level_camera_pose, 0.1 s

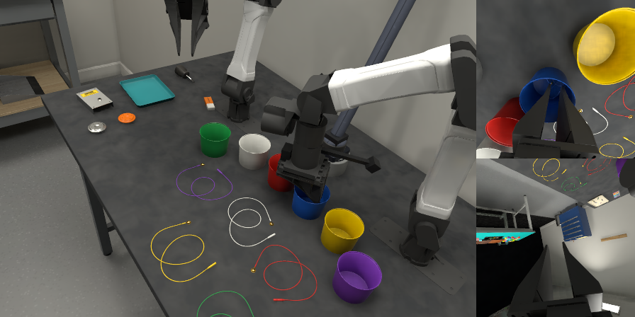R -72 305 658, 0 57 -82, 100 -4 -2, 22. L 226 579 561, 6 100 -1, -41 2 -91, 16. Camera 633, 6 65 76, 100 -8 0
R482576415500557418600496498022 L556645390506600499459502409016

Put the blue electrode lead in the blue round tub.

R482576415501557418600496498022
